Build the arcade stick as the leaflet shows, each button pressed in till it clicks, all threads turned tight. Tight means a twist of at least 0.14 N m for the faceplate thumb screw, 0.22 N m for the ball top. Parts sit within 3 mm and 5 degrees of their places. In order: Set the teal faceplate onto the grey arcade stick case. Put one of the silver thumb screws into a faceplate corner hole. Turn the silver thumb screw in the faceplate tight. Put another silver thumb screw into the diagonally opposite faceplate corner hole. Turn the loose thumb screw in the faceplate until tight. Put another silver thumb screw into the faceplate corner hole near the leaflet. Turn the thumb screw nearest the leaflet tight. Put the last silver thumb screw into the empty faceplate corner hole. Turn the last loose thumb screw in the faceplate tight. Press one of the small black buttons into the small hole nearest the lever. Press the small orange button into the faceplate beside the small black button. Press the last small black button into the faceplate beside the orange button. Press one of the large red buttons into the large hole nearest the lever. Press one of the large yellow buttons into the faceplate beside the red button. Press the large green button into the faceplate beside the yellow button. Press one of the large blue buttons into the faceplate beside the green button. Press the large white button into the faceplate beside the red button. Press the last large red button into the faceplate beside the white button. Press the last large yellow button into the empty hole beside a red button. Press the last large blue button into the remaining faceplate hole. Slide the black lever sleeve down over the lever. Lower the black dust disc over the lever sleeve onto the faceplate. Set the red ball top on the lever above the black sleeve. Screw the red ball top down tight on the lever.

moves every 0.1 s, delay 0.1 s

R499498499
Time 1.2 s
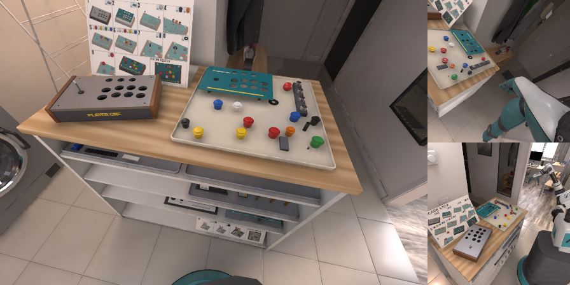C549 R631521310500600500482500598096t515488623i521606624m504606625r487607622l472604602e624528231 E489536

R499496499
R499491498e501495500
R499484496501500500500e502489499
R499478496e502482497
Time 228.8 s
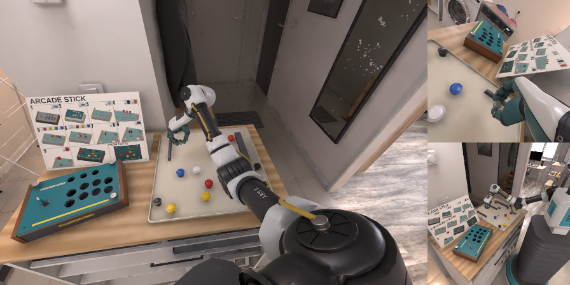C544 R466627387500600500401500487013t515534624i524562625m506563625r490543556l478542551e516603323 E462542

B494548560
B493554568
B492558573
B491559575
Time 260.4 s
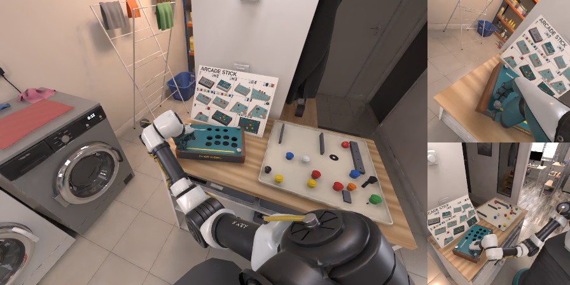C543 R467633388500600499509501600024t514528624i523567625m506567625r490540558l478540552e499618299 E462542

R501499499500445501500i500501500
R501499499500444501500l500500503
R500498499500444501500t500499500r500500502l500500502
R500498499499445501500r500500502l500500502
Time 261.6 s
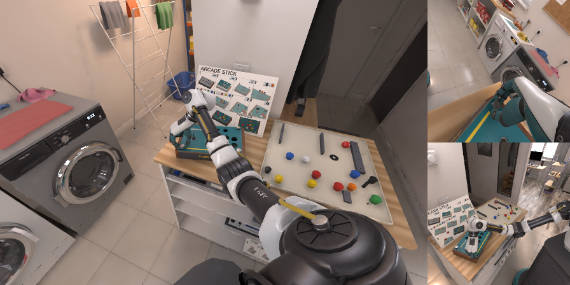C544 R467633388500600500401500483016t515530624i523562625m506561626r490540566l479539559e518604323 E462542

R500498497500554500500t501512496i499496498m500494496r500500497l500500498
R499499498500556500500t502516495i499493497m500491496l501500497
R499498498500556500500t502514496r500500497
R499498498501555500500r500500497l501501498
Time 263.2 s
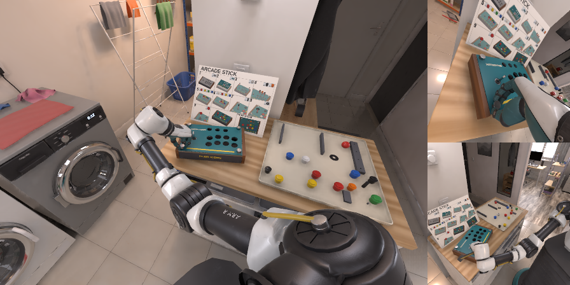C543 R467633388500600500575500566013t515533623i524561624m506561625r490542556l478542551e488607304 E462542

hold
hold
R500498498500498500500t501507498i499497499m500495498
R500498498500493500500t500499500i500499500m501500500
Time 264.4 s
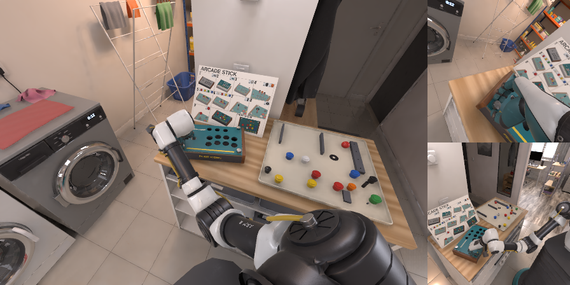C543 R467633388500600500472501596023t516528624i524566625m506567625r490543557l478541552e504620300 E462542

R501498499500445501500r500498506l500499503
R501498499499444501500t500499500i500501500r500500503
R501498500499444500500r500501503l500500502
R500498500499445500500t500506500i500496500m501495500r500499503l501499504
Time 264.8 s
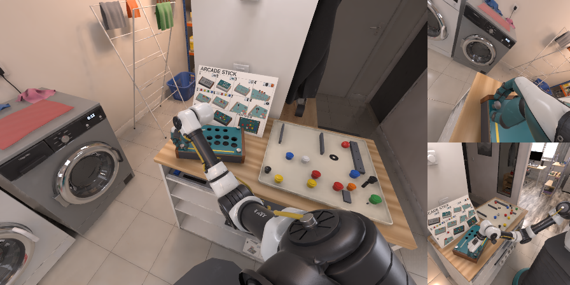C543 R467633387501600500414501551026t515526624i524568625m506568625r490541563l478540556e519618310 E462542

R500498500499446501500t500505500i500495500r500499503
R500498499499449501500t500505500i500495500m500495500
R501497499499468501500i500495500m500495500
R500497498500491501500t500503499i500499499m500499499
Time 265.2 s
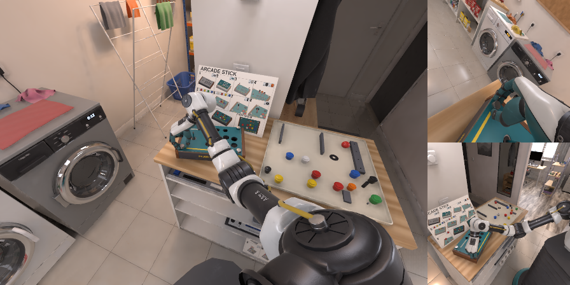C544 R467633388500600500401500483017t515530625i524563625m506563626r490540566l479539560e519606322 E462542

R501498498500520500500t501509497i499497499m500497498r500500498l500501498
R501498498500541500500t501516495i499495498m499494497r500500497l501500497
R500498497500553500500t502516495i499494498m499493497
R499498497500555500500i499492498m500492497r500500497l501500497
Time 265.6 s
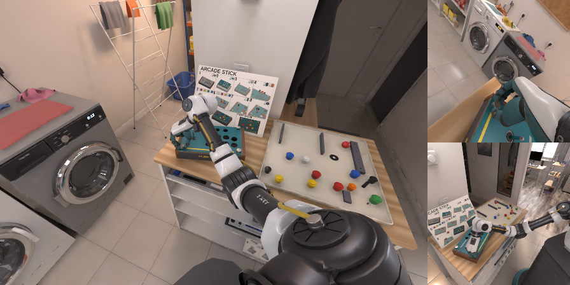C544 R468633388500600500401500514013t514533624i524562625m506562625r490540564l479539558e521609320 E462542

R498498498500555500500r500500497
R498497498501556500500m500491497l500500497
R499497498501556499500r500500497l500500498
R499498497500556499500
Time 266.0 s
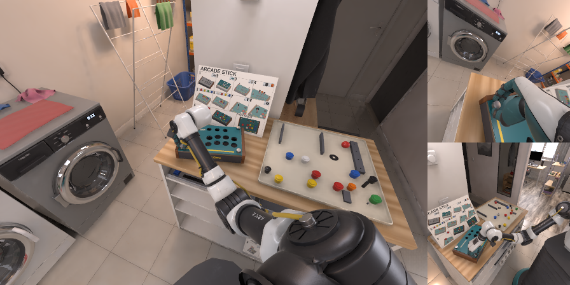C544 R467633387499600500437500578013t514533624i524561625m506561625r490540561l479539555e517619308 E462542

R498498498500555499500t503515495r500501497l500501498
R498498498500555499500
R498498498500555498500
R498497498500555498500i498493497r499501498l500501499
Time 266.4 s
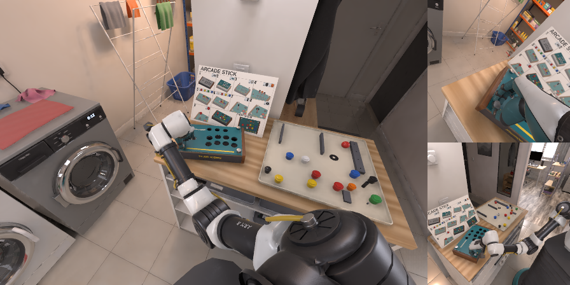C543 R467633388499600500507501600012t515533624i524561625m506561625r490541558l479540552e502620299 E462542

R498497498500555498500
R498497498500552499500t502511497i499494498m500494498r500501499
R499497498500533499500t500504499i500498500m500498499r500500501
R499497498500509499500t500499500i500501500m500501500r501499501l500499501
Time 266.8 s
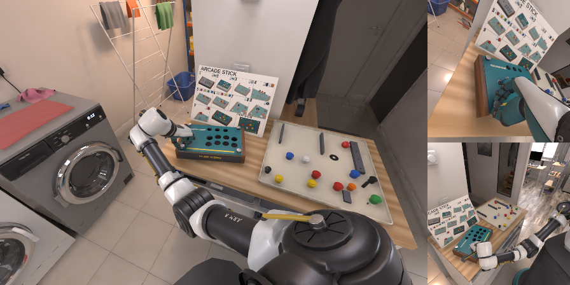C543 R467633388499600500570500571013t515533624i524562625m506561625r490542557l478541552e490610302 E462542

R499497498499479500500t500497500i500503500m500503500
R500498498499458500500t500495500i500505500m500505500
R501498498500447500500t500494500i500505500m500505499r500500502l501499503
R501499498500445500500m500504499r499499506l501499504
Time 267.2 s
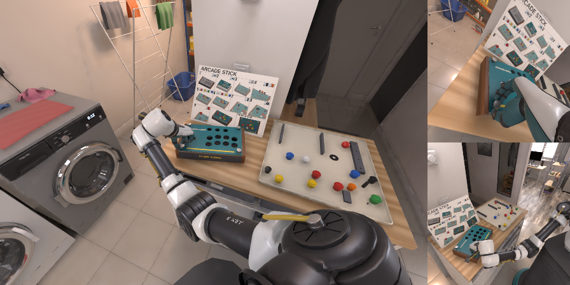C543 R467633387500600499544501590021t515529624i524566625m506566625r491541558l478540553e492613301 E462542

R501498499500445500500m500502500l500500503
R501498499500446500500l500500502
R501498499500445500500r500500502l500500502
R501498499500445501500r500500502
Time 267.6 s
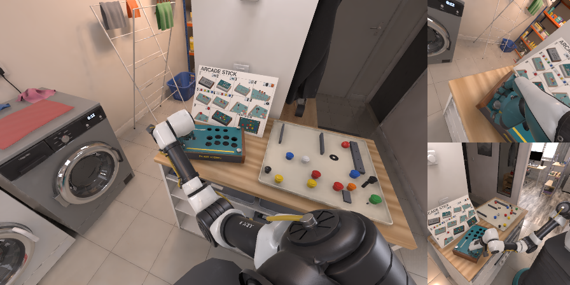C543 R467633388501600500472501596027t515526624i524568625m506569625r490540563l478539556e504620300 E462542

R500499499500445501500l500500502
R500499499499445501500r500500502
R500498500499445501500l500500502
R501498500499445501500t500504500i500495500m500495500
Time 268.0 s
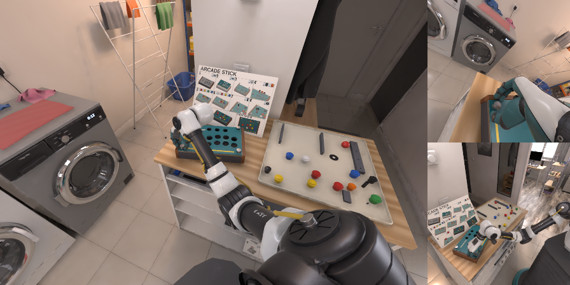C543 R467633387501600500414501551027t515526624i524568625m506568625r490540566l478539559e519618310 E462542

R501498500499445500500
R501497499499448500500i500495500m500495500
R500497499499467501500t500503501i500495500m500495500
R500497498499491501500t500503500i500496500m500496500
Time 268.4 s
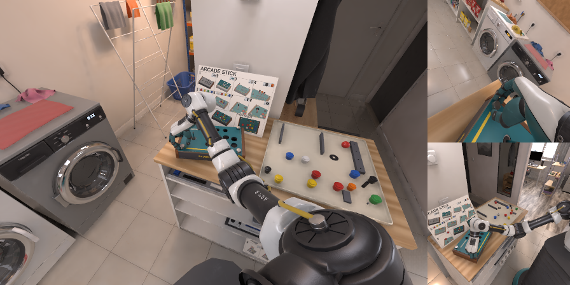C544 R467633388501600500401501483018t515530624i524563625m506563625r490540566l478539560e519606322 E462542

R501498498500521500500t500503500
R501498498500542500500t501505498i499498499m500498499r500501499l501500499
R501498497500553500500t502511497i499495498m500495497r500500497l501500497
R500498497500555500500t502515495i498492497m500492496
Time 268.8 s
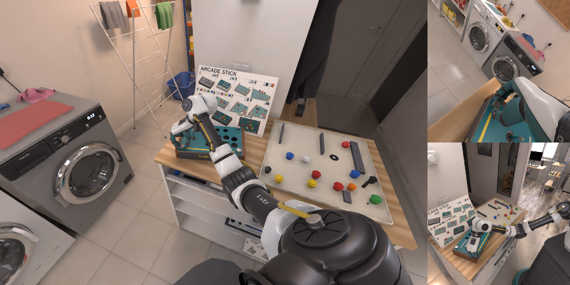C544 R467633388500600499401500515015t514532624i524561625m506562626r490540566l479539559e521609320 E462542

R499498498501555500500m500491496r500500497
R498498498501556499500i498491497m499489496r500500497l501501497
R499498498501556499500t502513496r500500497
R499498498500555499500r500500497
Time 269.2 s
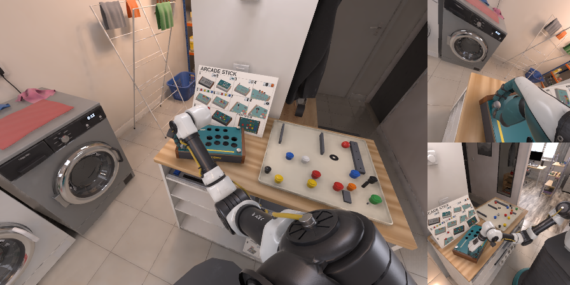C543 R467633387500600500438500578012t514533624i524560625m506562625r490540562l479540556e517620307 E462542

R499498498500555499500r500500497l500500498
R499498498500555499500
R499498498500555498500r500501497l500500498
R499498498500555498500
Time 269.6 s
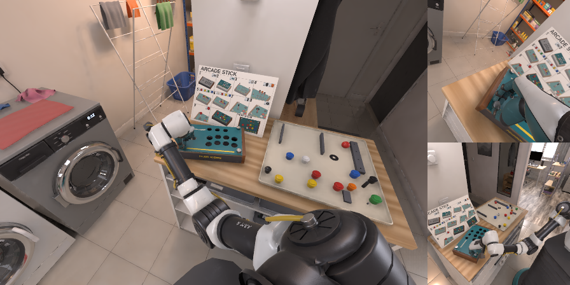C543 R467633388499600500507500600012t515533624i523560625m505561625r490540559l479540553e502619299 E462542

R499498498500555499500
R499498498500552499500r499501499l500501499
R499497498500535499500
hold
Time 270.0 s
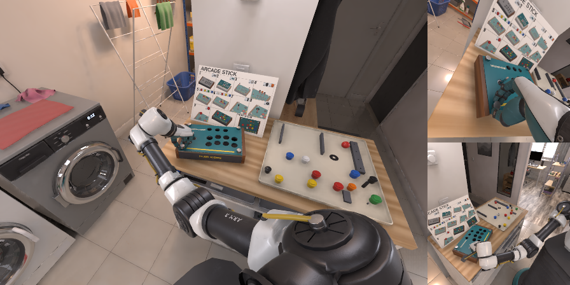C543 R467633388499600500570500571012t515533624i523560625m505561625r490541557l479541552e490610302 E462542

R500497497500503499500t501514496r500501499l500501499
hold
hold
hold
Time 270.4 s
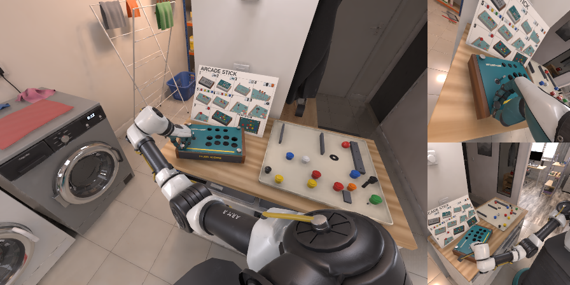C544 R467633387500600500575499566012t515533624i524561625m505561625r490542556l478542551e488607304 E462542

R499498498499498500500t500507498i499496499m500495498
R499499498499493500500t500499500i500499500m500499500
R499499498500476501500t500498500i500502500m500502500
R499500498500458501500t500496500i500504500m500504500
R499499497500448500500t500494500i500506499m500507499r500499502l500499501
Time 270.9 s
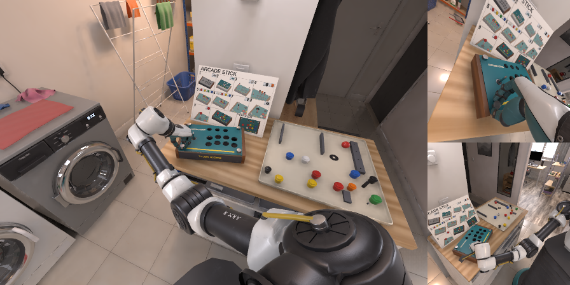C543 R467633388500600500566500575015t516532624i524562626m505562626r490542556l478542551e489610303 E462542

R500498498500446500500i500505499m501506499r500499506l501497503
R501498499500445500500i500503500m501505499r500500505l501498505
R501498499500445500500t500499500m501501500r500499503
R501498499500445501500m500499500r500500502l500500502
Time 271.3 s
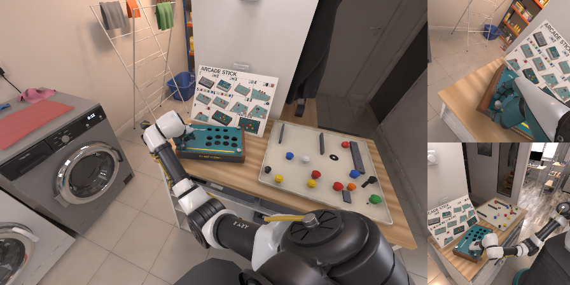C543 R467633387500600499500501600027t515526624i524568625m506569625r490541561l479539554e500619299 E462542

R501498499500446501500t500504500i500496500m500495500r500499505l500500504
R501498499500446501500i500495500m500490500
R501497499500449501500m500496500
R501497499500466501500t500503500i500495500m500495500
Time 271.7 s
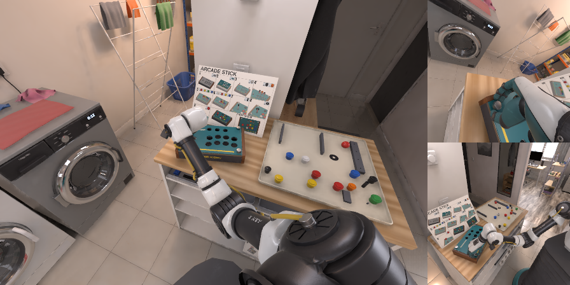C543 R467634387501600500433501574021t515529624i524565625m506565625r490540565l479539558e515620307 E462542

R501498498499485501500t499503500i500495500m500501500
hold
Rt500498500i500495500
Rt501508497i499496498m500493497r500500499l500500499
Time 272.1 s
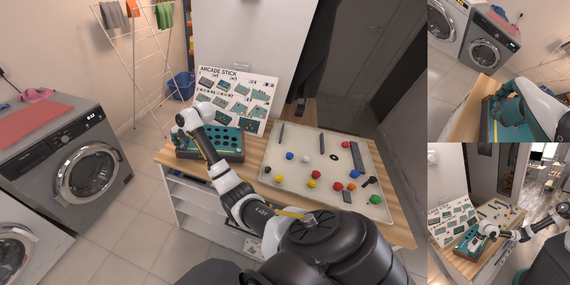C544 R467633387500600500414500550016t515531624i524560626m506564626r490540566l479539559e520617311 E462542

Rt502517495i498492497m500489496r500500497l500500497
Rt501513496i499495497m500491497l501500497
R500498499501503500500t501514496i499494498m499491497r500500497
R500498499500521500500t501517494i499492497m499489496r500500497l501501498
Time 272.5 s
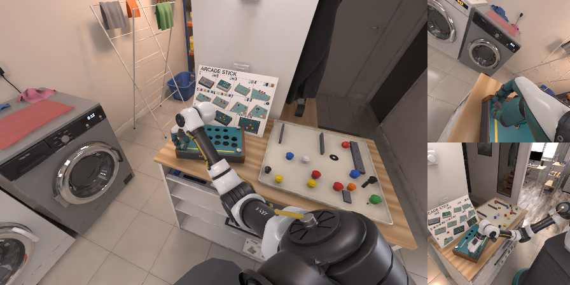C543 R467633387500600499414500551012t515533623i524559625m507563625r490540564l478539557e521617312 E462542

R499498499500541499500t501518494m499489495l501501498
R499498499500553499500t501519493i498491496m499488495r500500497l500500498
R499498499501555499500i498491497r500500497l500500498
R500498499501556499500t502521492i497490496m500487494l500500498
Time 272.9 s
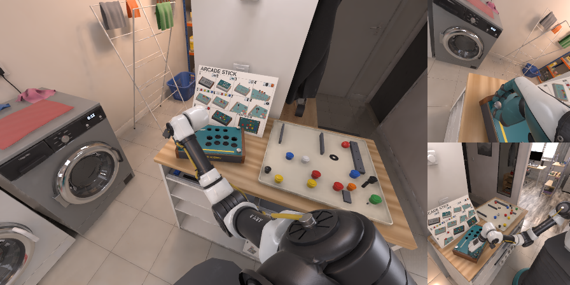C543 R467633387500600499444501583011t515534623i524558625m506562625r490540561l479540554e513620305 E462542

R500498499501556499500t502524490i497489496m500485493r500501497l500501498
R500498499500556499500t502522491i498490496m500486494l500501498
R500498499500556499500t503524490i498489496m499485493
R501498499500556499500t506526489i498488495m499482492r500501499l500501499
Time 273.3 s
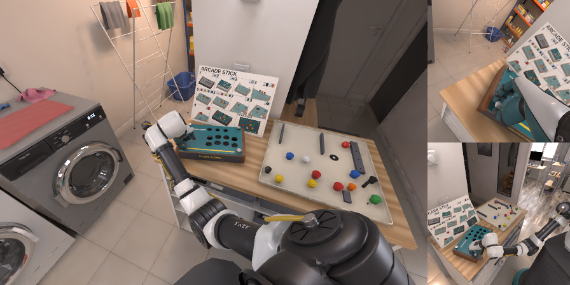C543 R467633388499600499516501599011t513534623i523557624m507563625r490541558l479541552e498618299 E462542

R501498498500552499500i497489496
R502498497500535499500t509527489m498480491r499501499
R502498496500516499500m497479491r499501499
Rt510527488
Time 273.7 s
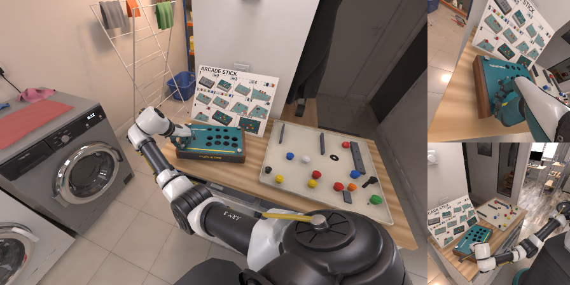C544 R467633388500600500572500569009t510535623i523554624m508564626r490542557l478542551e489608303 E462542

hold
R503498496t511527488m497478489r500501500
Rt506514495i499495498m498488495
Rt499500500i500499500m501500500r500499500
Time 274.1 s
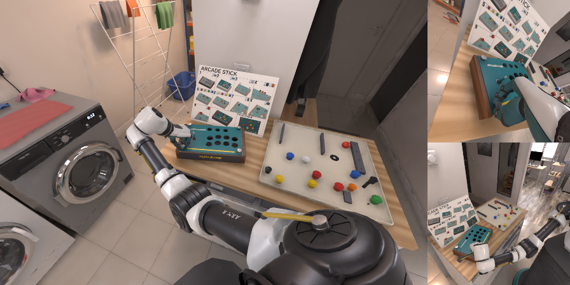C544 R467633388500600501575499567009t511535623i523555624m506564626r490542556l478542551e488607303 E462542

Rt499498500i500502500m503503500r500499500
R502498497t499496500i500504500m501505500
Rm501503500
hold
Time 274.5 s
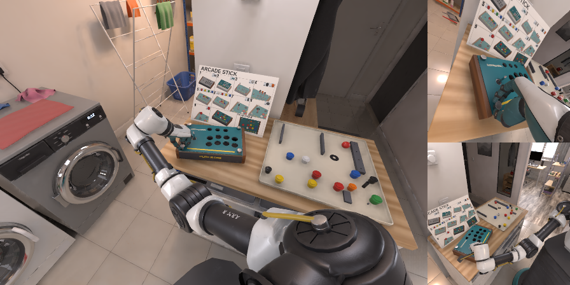C544 R467633388500600501575500566015t510533623i524558625m507567626r490542556l478542551e488607304 E462542

Ri499499499m501499500
hold
R499499498500498500500t502496501i499505500m500501500r500499502l500499501
R500498498500497500500t503496501i499507500m499501499r500499506l501498505
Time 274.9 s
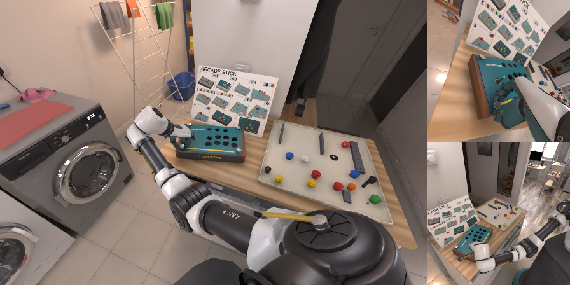C543 R467633388500600500575500566018t510531623i524561625m508568626r490542556l478542551e488607304 E462542

R500498498500485500500t504496501i499508500r500499505l500498504
R500498499499467500500i500504500m499499499l501498504
R501499498499452500500i501501501r500500502l500499504
R501498498500447500500t501499500r500500502
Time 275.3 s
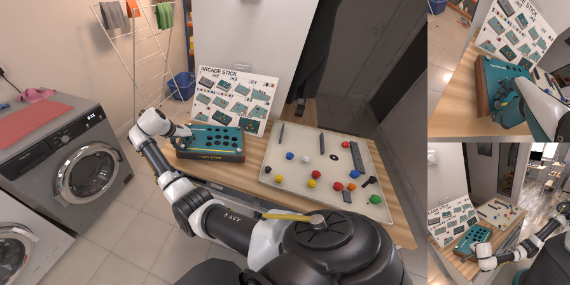C543 R467633388500600499560500580027t514527624i523569625m507569625r490540561l478539555e491611302 E462542

R501498498501446501500r500500502
R501498498501445501500r500500502l501500502
R501498499500445500500r500500502
R500498499500445500500r500500502
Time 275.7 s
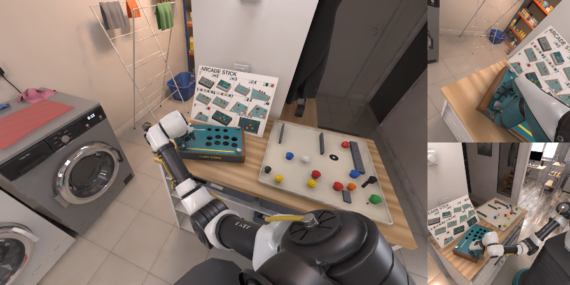C543 R467633387500600500491500600027t515526624i524568626m506568625r490540564l478539559e502620299 E462542

R500498499500445501500t500504500i500495500m500495500
R501498498499446501500
R501498499499456501500t500504500i500494500m500495500
R500497499500476501500t500504500i500495500m500495500
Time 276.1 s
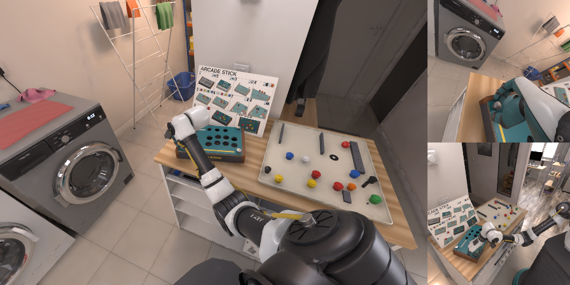C543 R467633387501600500426501567021t515528624i524565626m506564625r490540566l479539560e517619308 E462542

Ri500496500
R500498498t500501500m500499500
Rt501508498i499496499m500496498r500500499l500501499
Rt502518494i498491497m499491496r500500497l500500497
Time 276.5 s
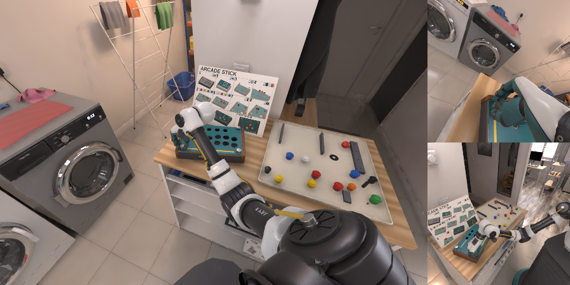C544 R467633387500600500414500550016t515530624i524560626m506562626r490540566l479539560e520617311 E462542

Rt503526490i498487495m499487494l501500497
Rt502519493i498490496m499490495r500500497l501500497
R499498499500511500500t502520493i498489496m500489495r500500497l501501497
R499498499500531500500
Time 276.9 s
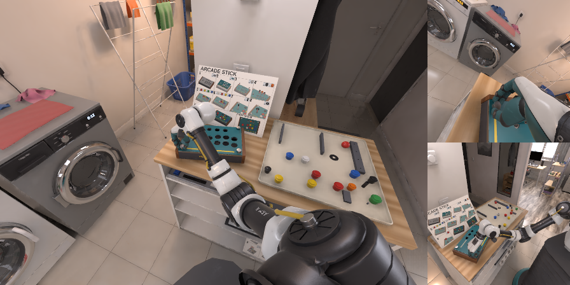C543 R467633387500600500414500551012t515533624i524559625m506561625r490540563l479539557e521617311 E462542

R499498498500548500500r500500497l500500498
R499498499500555499500t505523491i498489496m499488495r500501497l500500498
R499498499500556499500t508521493i498491497l500500498
R500498500500556499500t511524491i498491496m499484493r500501498l500501498
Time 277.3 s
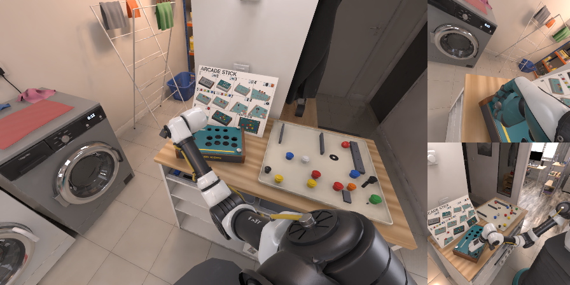C543 R467633387499600499452500588011t509533623i524556625m506562625r490540559l479540554e511621303 E462542

R500498499501556499500t514526490i498491496m499482492r500501498
R501498499501556498500t514528488m499481491l500501499
R502498499500556498500t512529488i498492497m499479490l500501499
R503498499500556499500t504525489i498495498m500477489r499501499
